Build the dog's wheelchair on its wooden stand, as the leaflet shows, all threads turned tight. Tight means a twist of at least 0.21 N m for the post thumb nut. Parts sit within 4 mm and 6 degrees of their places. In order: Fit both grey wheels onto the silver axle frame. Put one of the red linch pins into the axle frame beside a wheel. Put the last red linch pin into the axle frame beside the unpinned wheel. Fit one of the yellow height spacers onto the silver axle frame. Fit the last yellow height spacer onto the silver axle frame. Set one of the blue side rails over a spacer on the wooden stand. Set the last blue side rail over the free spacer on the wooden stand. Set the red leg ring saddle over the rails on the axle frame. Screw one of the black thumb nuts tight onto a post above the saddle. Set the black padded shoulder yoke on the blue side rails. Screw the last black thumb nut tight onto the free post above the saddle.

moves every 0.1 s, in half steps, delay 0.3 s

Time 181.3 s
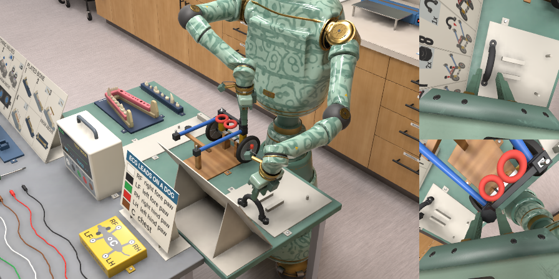C534 R528754651500600501493499600030e479664691 L537777567480595526578499563032e603720600

R500500502500500500500
hold
hold
hold
R500500502500500500510
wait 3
R502498500500484500500
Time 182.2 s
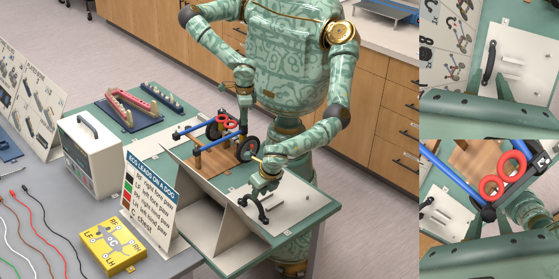C534 R528754651500600501493499600040e479664691 L537777567480595525578499563032e603720600

R500500500500442500500
R500500500500406500500
R500500500500390500500
R500500500500386500500
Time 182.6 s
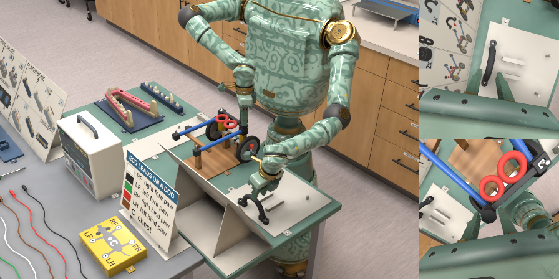C534 R528754651500600501488499599040e479665691 L537777567480595525578499563032e603720600

R500500500500386500500
R500500502500388500500
R500500502500388500500e491536509
R502498500500386500500
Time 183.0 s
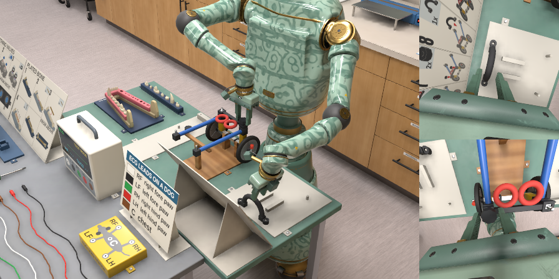C534 R528754651500600500430500571040e477671692 L537777567480595525578499563032e603720600

R502498500500386500500
R500500500500388500500
R500500502500388500500
R500500502500388500500
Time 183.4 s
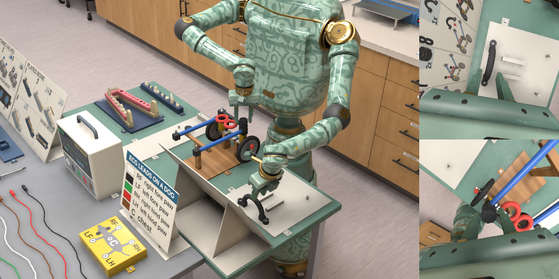C534 R528754651500600500400500495040e475678694 L537777567480595525578499563032e603720600

R502500500500386500500e499534508
R502500500500386500500
R500500500500388500500
R500500500500388500500
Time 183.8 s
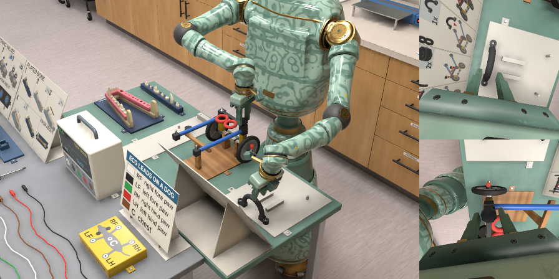C534 R528754651500600500446500416040e474683696 L537777567480595525578499563032e603720600

R500498500498386500500
R502498502498386500500e501532508
R502500502500388500500
R500500500500388500500
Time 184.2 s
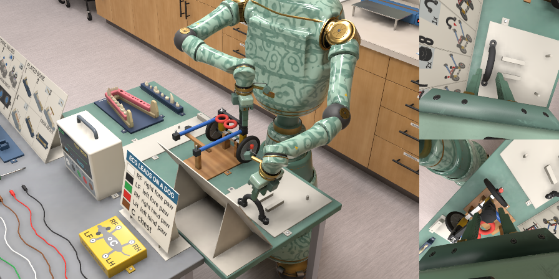C534 R528754651500600501528501404040e474690697 L537777567480595525578499563032e603719601

R500498500500386500500
R500500502500386500500e505532509
R502500500498388500500
R502500500498388500500
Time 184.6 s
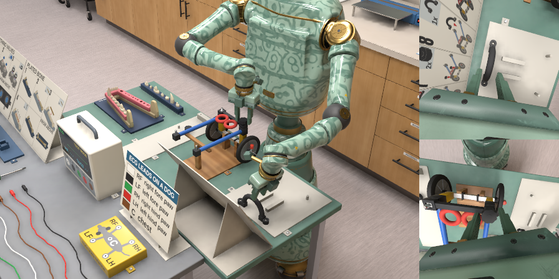C534 R528754651500600501590500457040e474696699 L537777567480595525578499563032e603720600

R502500500500388500500
R500500502500400500500e509526506
R500498502500442500500
R500498502500482500460
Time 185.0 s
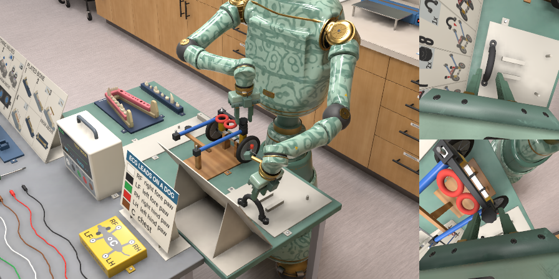C534 R528754651500600500592500539040e475702700 L537777567480595525578499563032e603720600

hold
hold
hold
R502500500500514502500
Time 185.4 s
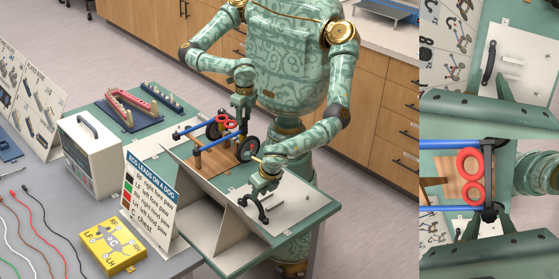C534 R528754651500600501564499577039e477705701 L537777567480595525578499563032e603719600

R502500500500556502500
R500500500500596500500
R500500500498612500500
R500500500500614502500e495478495
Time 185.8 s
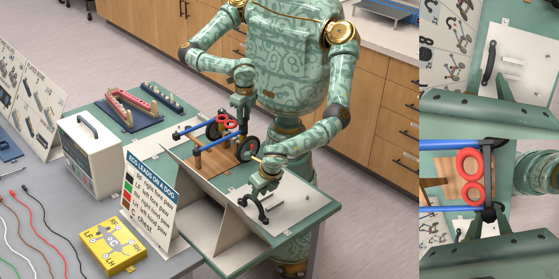C534 R528754651500600501567499574030e477705701 L537777567480595525578499563032e603719601

R500500500500612502500
R500500500500612502500
R500500500500612502500
R500500500500614502500
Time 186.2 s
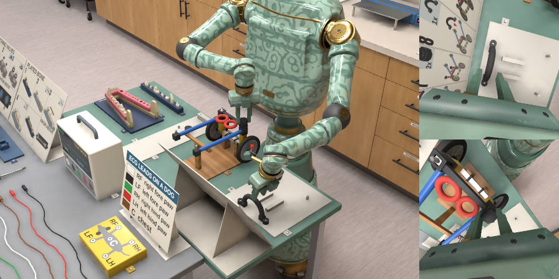C534 R528754651501600500600499506030e475700700 L537777567480595525578499563032e603719601

R500500500500614502500
R500500500502614500500
R500500502502614500500
R500500502500614500500e499480496
